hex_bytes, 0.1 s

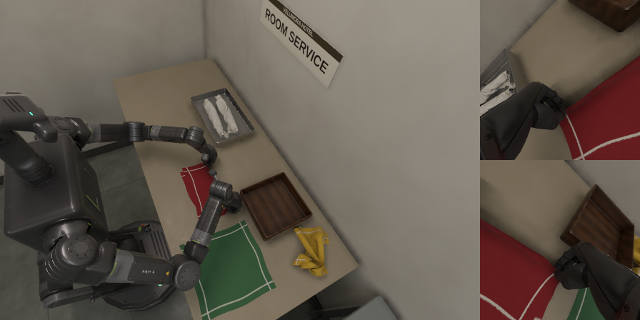R 21 1046 454, -28 95 -14, 85 31 43, 0, tips 17 46 122, 22 58 126, 4 53 124, -13 51 122, -28 53 109. L -91 1045 681, -28 95 -14, -85 -31 -42, 0, tips 18 -47 122, 22 -59 125, 4 -56 124, -12 -54 122, -27 -56 110. Base. Camera 1875, 7 82 56, 100 -8 0

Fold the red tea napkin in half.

80082480881A7F7803FFF8008008008008008008008008008008008008008008007FC7E58077DF7FC7FEFFF80080080080080080080180C7FF8008008007FE80D800800800800
